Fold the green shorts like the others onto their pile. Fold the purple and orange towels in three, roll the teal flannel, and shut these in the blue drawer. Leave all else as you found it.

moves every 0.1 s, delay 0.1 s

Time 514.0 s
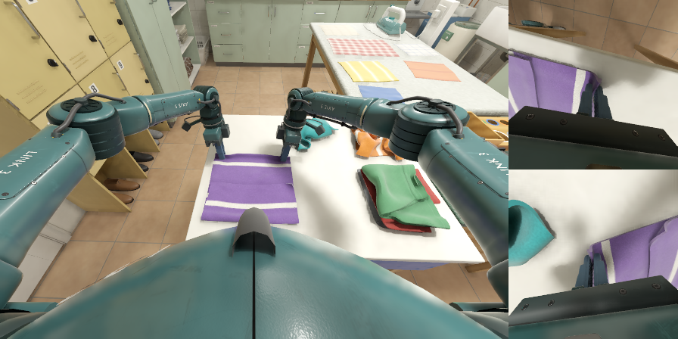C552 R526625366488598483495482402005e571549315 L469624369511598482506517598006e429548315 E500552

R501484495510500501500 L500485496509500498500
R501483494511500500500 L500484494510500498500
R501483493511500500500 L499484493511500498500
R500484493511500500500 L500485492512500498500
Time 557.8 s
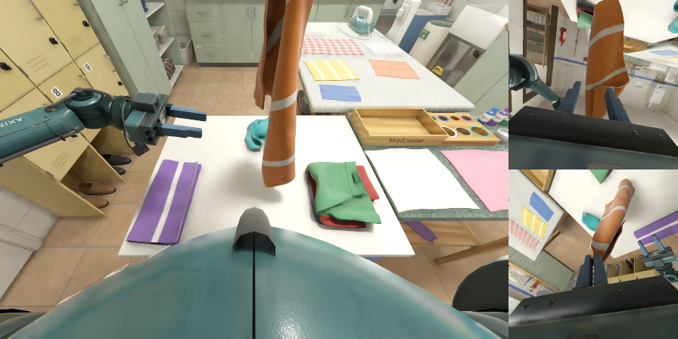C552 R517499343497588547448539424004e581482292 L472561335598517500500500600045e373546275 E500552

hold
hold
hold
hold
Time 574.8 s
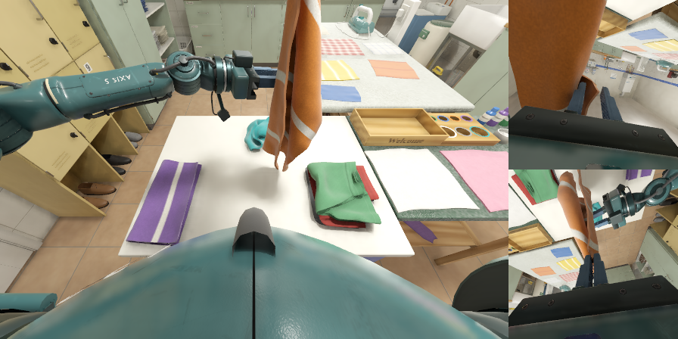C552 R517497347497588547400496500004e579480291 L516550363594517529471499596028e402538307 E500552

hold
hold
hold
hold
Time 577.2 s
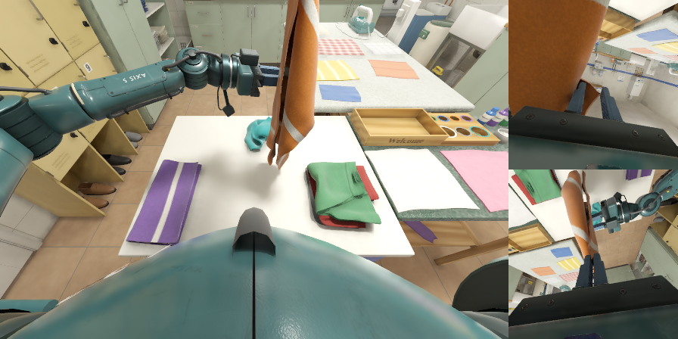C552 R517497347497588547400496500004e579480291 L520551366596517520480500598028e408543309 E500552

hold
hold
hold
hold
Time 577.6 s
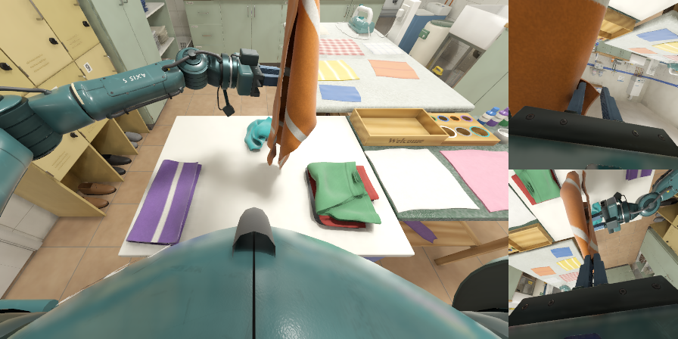C552 R517497347497588547400496500004e579480291 L520551366596517520480500598028e408543309 E500552

hold
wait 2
L500500500500500500472
hold
hold
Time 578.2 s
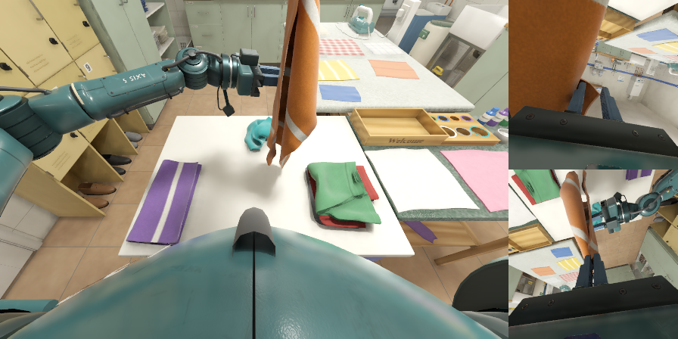C552 R517497347497588547400496500004e579480291 L520551366596517520480500598025e408543309 E500552

hold
hold
hold
hold
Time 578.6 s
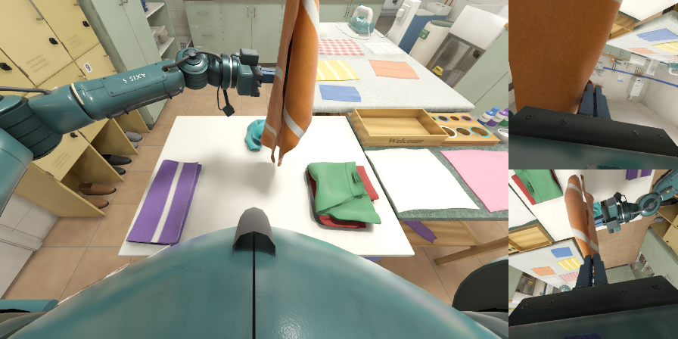C552 R517497347497588547400496500004e579480291 L520551366596517520480500598002e408543309 E500552

hold
hold
hold
hold
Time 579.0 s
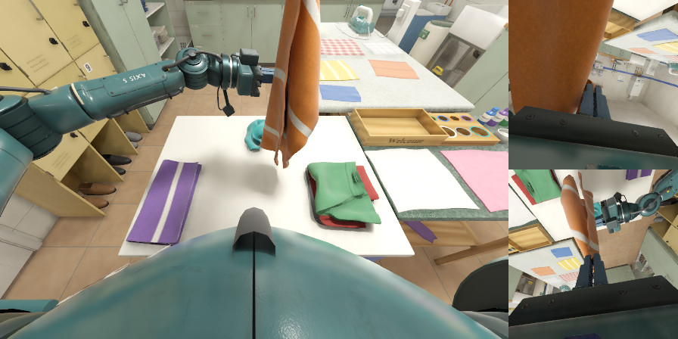C552 R517497347497588547400496500004e579480291 L520551366596517520480500598002e408543309 E500552

hold
hold
hold
hold
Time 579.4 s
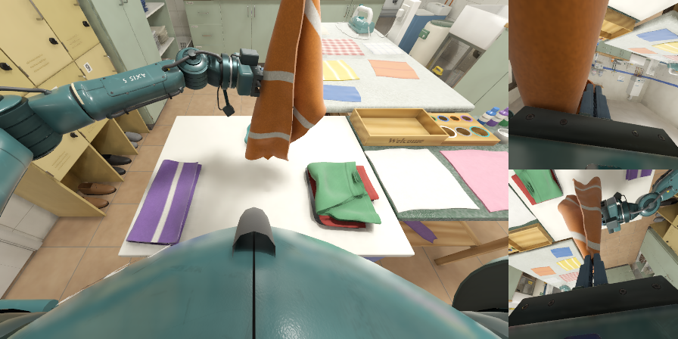C552 R517497347497588547400496500004e579480291 L520551366596517520480500598002e408543309 E500552

hold
hold
hold
hold
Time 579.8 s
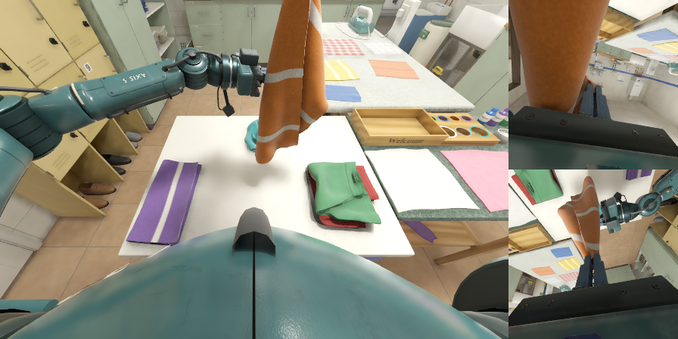C552 R517497347497588547400496500004e579480291 L520551366596517520480500598002e408543309 E500552

R501500500500498499500 L498500500e497495499
R501501500501496498500 L496500500500501502500e498493500
R502501500501493497500 L492499500501501503500e496493499
R502502501501491496500 L490498499501501504500
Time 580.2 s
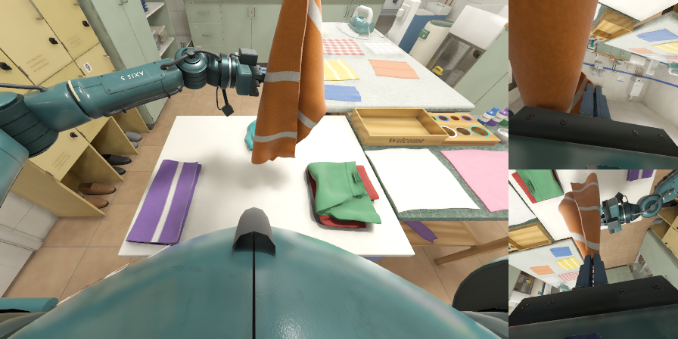C552 R517497347497588548400498497004e579480291 L519551366596518520480500598002e407542309 E500552

R503503501501489495500 L489498498500501504500
R503503501501488494500 L488497499500502504500
R503503501501487494500 L487497499501502505500
R503504502501487494500 L487496499501502505500
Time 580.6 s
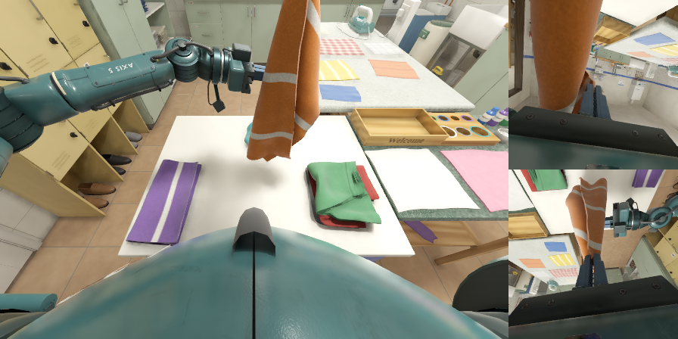C552 R518498347496588548402505483004e581481291 L515550365596523518482498598002e404538308 E500552

R503504502501487494500 L487496498501501505500
R503504502502487494500 L487495498501501505500
R503505502502487494500 L487494498501502505500
R504505502501487494500 L487494498501502505500
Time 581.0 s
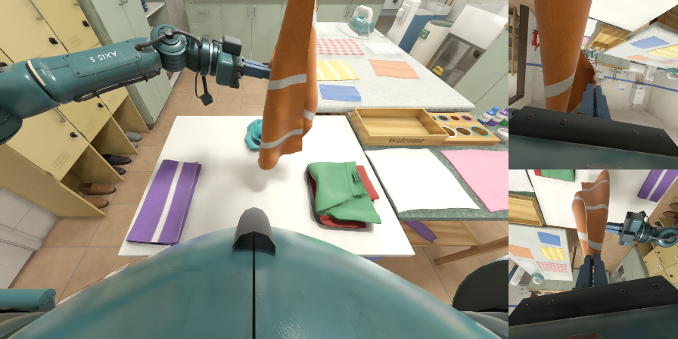C552 R519500348494587549407514465004e583483292 L509548365594530517484496599002e401534306 E500552

R504505502501487494500 L486494498501502504500
R503505502501487494500 L486493497501502504500
R503505503501487494500 L486492497501502505500
R503505503501487494500 L487492498501502505500
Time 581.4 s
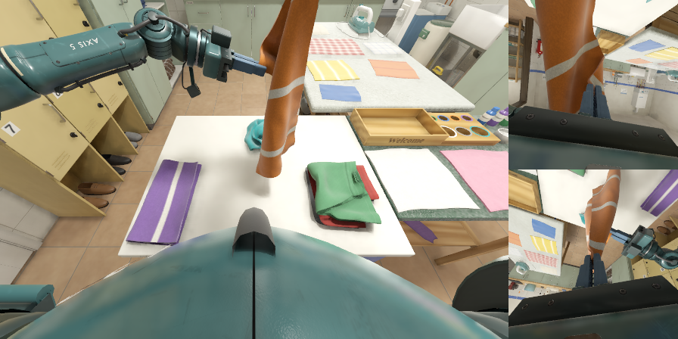C552 R521502349493587549417522449004e586485293 L504545364592535515487494599002e398530304 E500552

R503506503502487494500 L487493498501501505500
R503506503502487495500e506503499 L486492498501501505500
R504506503501487495500 L486492497501501505500
R504505502501487495500 L486492497501502505500
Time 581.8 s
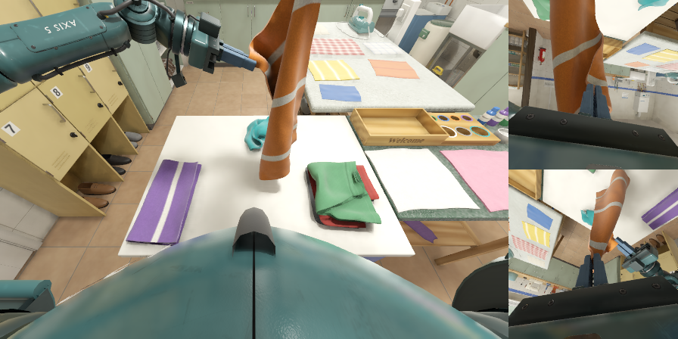C552 R522505350491586549430530435004e588487293 L498542363590542514489491599002e396526302 E500552

R503506503501487497500 L486492498502501507500
R502507503500487500500 L485492498503500510500
R502507503500486502500 L485491497503500511500e498477493
R502508503500486503500 L485490497503500512500e499477493
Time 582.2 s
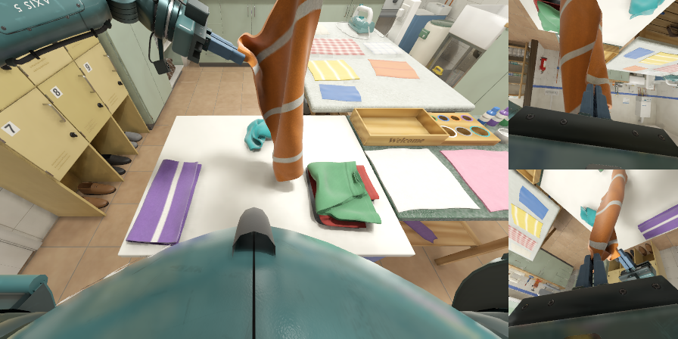C552 R523507352486586548445533424004e591490294 L492539362585550514491488599002e394521300 E500552

R501508504500486503500 L485489498503500512500
R501508504499486502500 L484489497504500512500
R502508504499486502500 L484488497504500512500
R502509504500486502500 L484487497503499511500
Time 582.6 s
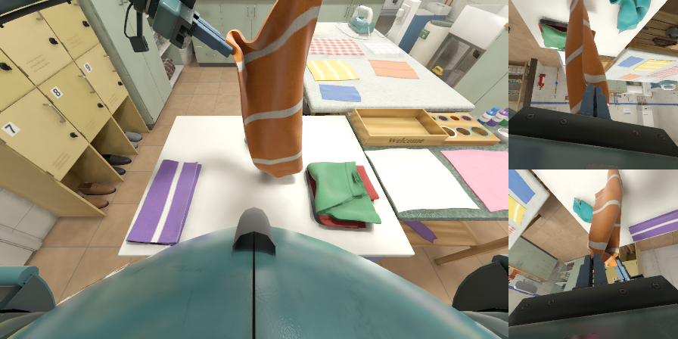C552 R524511353474586544460532414004e596496295 L485534361576563517493482598002e394512297 E500552

R502509505500485503500 L485486497503499511500
R502510505500485503500 L484486496503500512500
R502510505500486502500 L483485496503500512500
R502510504500486502500 L484484496503500511500
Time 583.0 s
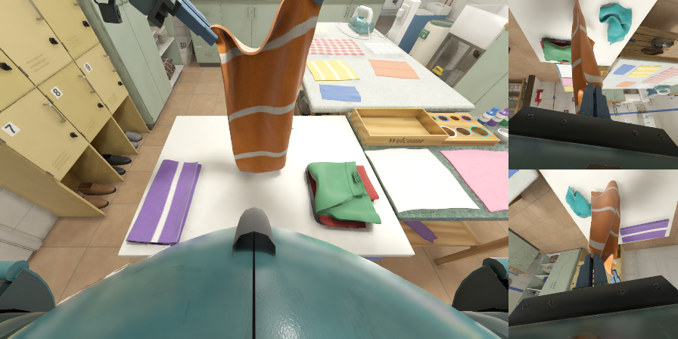C552 R525515355462585537478530407004e599502296 L479529359564574521496477597002e394505294 E500552

R502509504499487502500 L485485496503500511500
R502508504499489502500 L486486497503500510500
R502507503500491501500 L489489498502500507500
R501505502500493501500 L492492498502500505500
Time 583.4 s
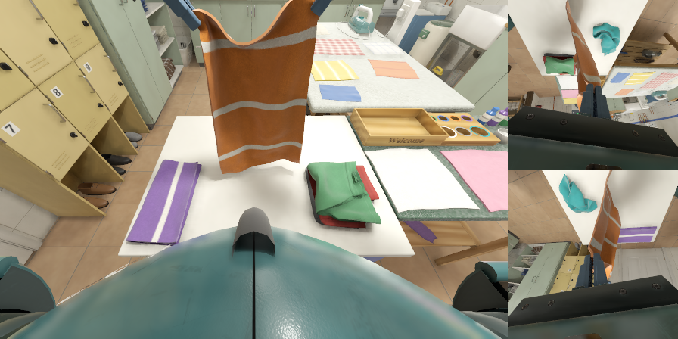C552 R526519357454584529494529405004e600507298 L472522358552582524499472596002e395500292 E500552

L496496499
hold
R500500500
hold
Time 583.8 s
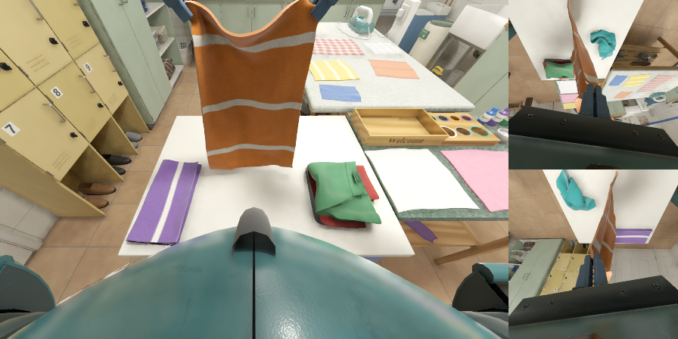C552 R526520357452584526500529404004e601508299 L470520357548584525501471596002e395498291 E500552

hold
hold
hold
hold
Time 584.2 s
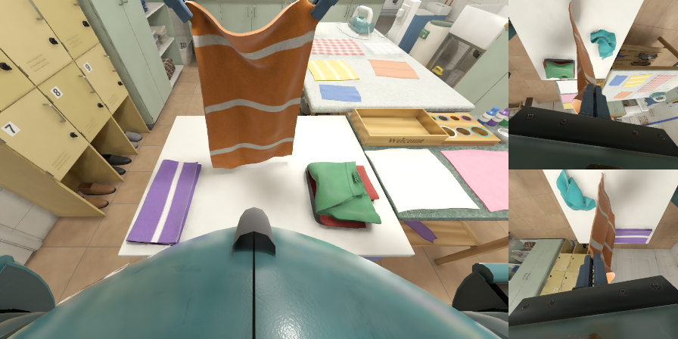C552 R526520357452584526500529404004e601508299 L470520357548584525501471596002e396498291 E500552

hold
hold
hold
hold
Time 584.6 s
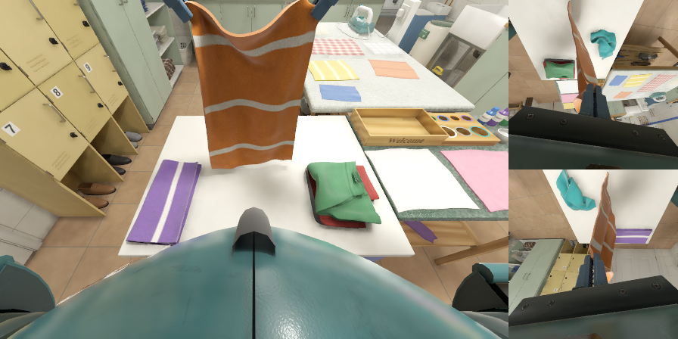C552 R526520357452584526499529404004e601508299 L470520357548584525501471596002e396498291 E500552

hold
hold
hold
hold
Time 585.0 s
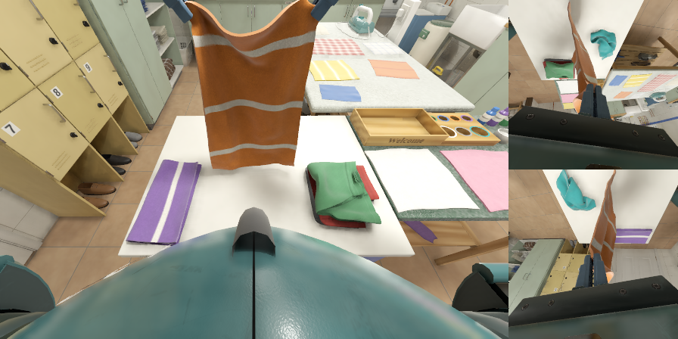C552 R526520357452584526499529404004e601508299 L470520357548584525501471596002e396498291 E500552

hold
hold
hold
hold
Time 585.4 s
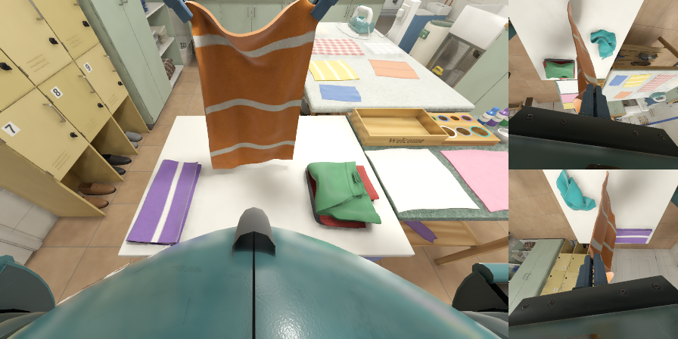C552 R526520357452584526499529404004e601508299 L470520357548584525501471596002e395498291 E500552

hold
hold
hold
hold
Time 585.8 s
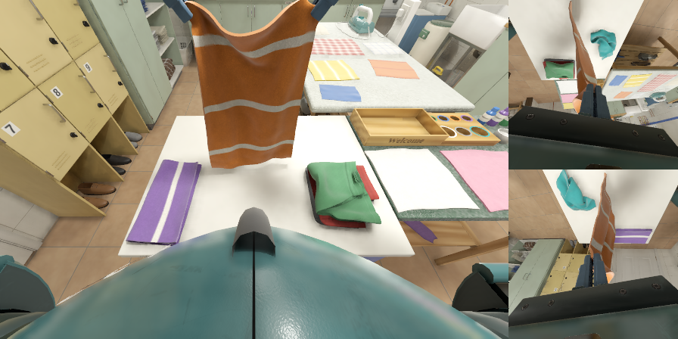C552 R526520357452584526499529404004e601508299 L470520357548584525501471596002e395498291 E500552

hold
hold
hold
hold
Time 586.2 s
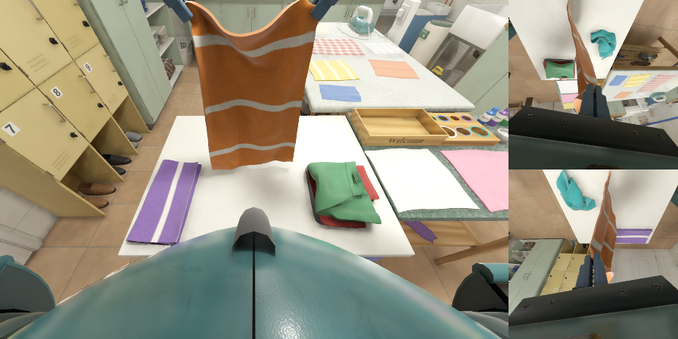C552 R526520357452584526499529404004e601508299 L470520357548584525501471596002e395498291 E500552

hold
hold
hold
hold
